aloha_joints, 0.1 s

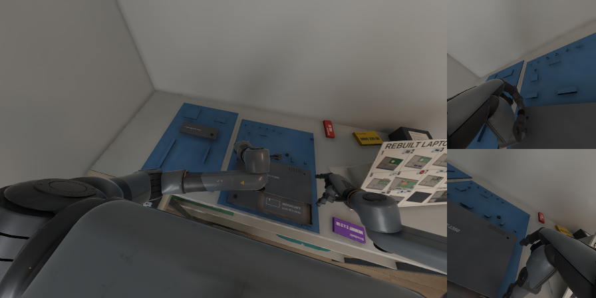R joints 63 101 -123 131 -19 -33 127, 404 -300 61, 3 12 -99, 99 -11 2, 69, tips 17 -13 122, 29 101 125, 6 44 75, -13 40 67. L joints 25 20 -65 105 -10 -103 99, 474 21 51, 6 1 -100, -85 -52 -6, 2, tips 16 -32 107, 25 -57 109, 6 -45 63, -14 -43 56. Torso joints 719. Base. Head 15 57. Camera 117 18 641, 53 15 -84, 27 -96 0
[0.434, 0.350, -1.139, 1.837, -0.168, -1.799, 1.733, 0.03, 0.016, -0.032, 0.107, 0.025, -0.057, 0.109, 0.006, -0.045, 0.063, -0.014, -0.043, 0.056, 1.107, 1.766, -2.147, 2.288, -0.328, -0.575, 2.216, 0.71, 0.017, -0.013, 0.122, 0.029, 0.101, 0.125, 0.006, 0.044, 0.075, -0.013, 0.040, 0.067, 0.719, 0.000, 0.000, 0.000, 0.270, 0.990]

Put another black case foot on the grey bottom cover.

[0.428, 0.346, -1.139, 1.837, -0.166, -1.802, 1.736, 0.00, 0.018, -0.034, 0.106, 0.025, -0.055, 0.109, 0.006, -0.045, 0.065, -0.014, -0.042, 0.057, 1.107, 1.766, -2.147, 2.288, -0.329, -0.575, 2.216, 0.72, 0.017, -0.013, 0.122, 0.029, 0.105, 0.123, 0.006, 0.044, 0.075, -0.013, 0.040, 0.067, 0.719, 0.000, 0.000, 0.000, 0.272, 0.990]
